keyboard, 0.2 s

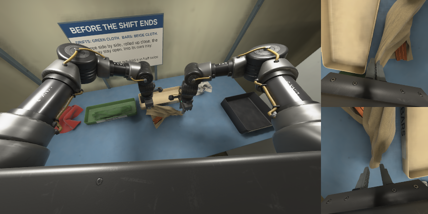R 143 607 367, 0 100 0, -24 0 97, 30. L -76 613 393, 0 100 0, 24 0 -97, 2. Base. Head -3 57. Camera 670, 0 84 54, 100 0 0

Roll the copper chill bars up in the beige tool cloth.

R> a1 f4 x5 L> a3 f6 s1 e4 x1
